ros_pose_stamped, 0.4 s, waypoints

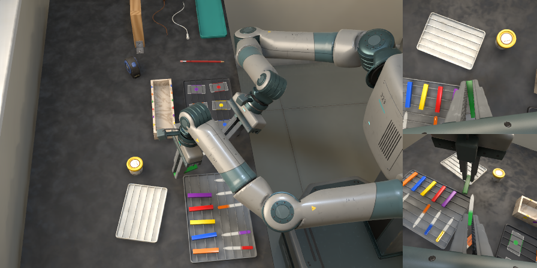R 584 -129 133, 60 16 -78, 26 -97 0, 9. L 728 -71 101, 22 4 -97, 19 -98 0, 13. Camera 817 714 1437, -12 -56 -82, -98 19 1
right_pose: {position: {x: 0.5836, y: -0.1293, z: 0.1326}, orientation: {x: -0.936, y: -0.122, z: -0.326, w: 0.045}}
right_gripper: {position: 0.0088}
left_pose: {position: {x: 0.7280, y: -0.0714, z: 0.1006}, orientation: {x: -0.989, y: -0.095, z: -0.114, w: 0.010}}
left_gripper: {position: 0.0133}

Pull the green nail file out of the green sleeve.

right_pose: {position: {x: 0.5834, y: -0.1724, z: 0.1324}, orientation: {x: -0.936, y: -0.122, z: -0.327, w: 0.044}}
right_gripper: {position: 0.0004}
left_pose: {position: {x: 0.6930, y: -0.0715, z: 0.0576}, orientation: {x: -0.988, y: 0.007, z: -0.157, w: 0.004}}
left_gripper: {position: 0.0000}
